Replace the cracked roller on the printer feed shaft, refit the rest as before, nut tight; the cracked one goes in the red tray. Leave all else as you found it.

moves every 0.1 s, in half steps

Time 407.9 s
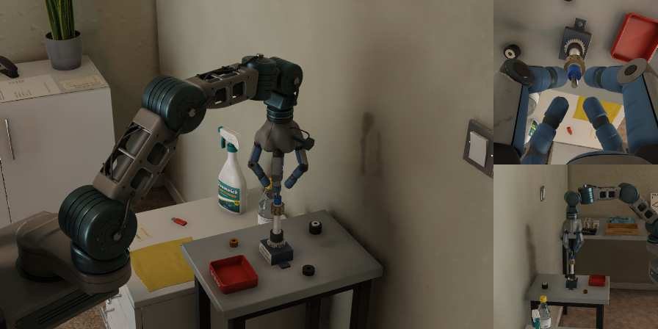C528 R518704610500600500401500511032t500475658i525500657m500525657r475500658e465634562

R500554500
R499540502
R500522500
hold
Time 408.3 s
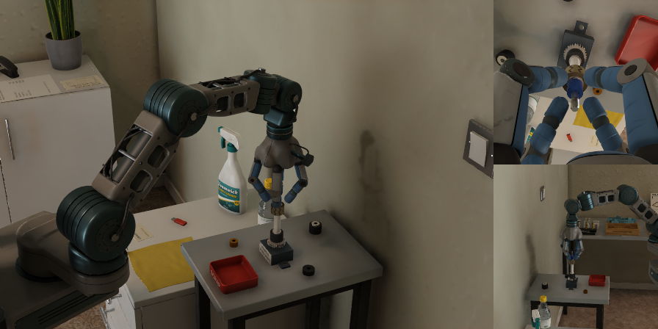C528 R518713610500600500401500511032t500475658i525500657m500525657r475500658e465635562

R500502500
hold
hold
Rt500512500i488500500m500488500r512500500
hold
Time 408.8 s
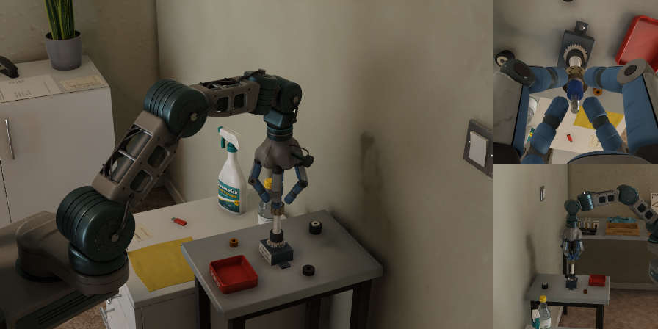C528 R518713610500600500401500511028t500477658i524500658m500524658r476500658e465636562

Rt500502499i498500499m500498499r503500499
Rt500504497i493500496m500493496r508500496
Rt500508495i489500494m500489494r513500493
Rt500510496i487500494m500487494r514500493
